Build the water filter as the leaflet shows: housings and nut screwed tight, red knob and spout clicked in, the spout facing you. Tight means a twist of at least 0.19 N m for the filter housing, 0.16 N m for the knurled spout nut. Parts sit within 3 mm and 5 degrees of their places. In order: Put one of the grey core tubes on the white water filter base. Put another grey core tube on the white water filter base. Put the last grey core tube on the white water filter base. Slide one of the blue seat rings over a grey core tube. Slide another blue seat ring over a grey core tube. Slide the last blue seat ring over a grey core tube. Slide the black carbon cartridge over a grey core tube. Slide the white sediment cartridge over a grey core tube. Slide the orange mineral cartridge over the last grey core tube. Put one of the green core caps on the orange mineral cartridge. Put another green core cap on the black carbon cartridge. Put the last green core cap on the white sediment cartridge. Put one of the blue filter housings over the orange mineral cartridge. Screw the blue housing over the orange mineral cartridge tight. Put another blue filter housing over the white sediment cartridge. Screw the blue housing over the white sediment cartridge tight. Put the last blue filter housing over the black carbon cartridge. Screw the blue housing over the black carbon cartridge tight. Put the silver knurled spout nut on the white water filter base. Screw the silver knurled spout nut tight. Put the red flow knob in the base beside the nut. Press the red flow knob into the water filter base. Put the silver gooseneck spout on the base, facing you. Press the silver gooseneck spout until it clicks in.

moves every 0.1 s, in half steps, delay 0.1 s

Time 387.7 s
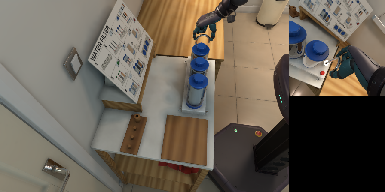C555 R556667448500600500402500519040t516509625i515584626m506544569r490540560l479540554e640552421

Rm500500497r500501498l500500498
hold
R501498497m500500497r499501498
R501494497
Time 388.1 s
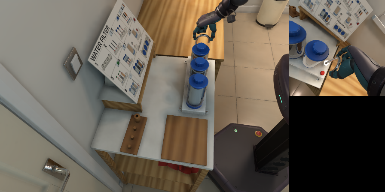C555 R556667448500600500402500519040t516509625i516584626m506544565r491541557l479540552e640552421

Rm500501498r499501499l500501499
hold
hold
R501498497
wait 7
R502496499500502500500t499514499i501485499r500501500
Rt500504500i500496500r500501500
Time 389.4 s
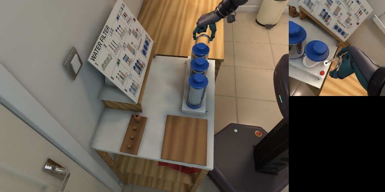C555 R556667448500600500402500519041t516509625i516584626m506545563r490542556l478541551e639552421

Rt500499500i500501500r500499500
R504496499500498500500t500497500i500503500r500499500
Rt500495500i500506500m500500501
Rt499488500i500511500m500499505r500499502l501498502
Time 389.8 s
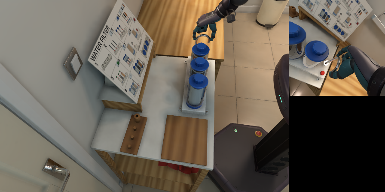C555 R557667448500600500402500519044t516507625i516587626m506545563r490542556l478541551e639551420

Rt499491500m500499506r500499506l500498505
R499496498m500500506l500499504
R499476498m500500506l500499503
R499456498t500499500i500499500m500500506r500500505l501500505
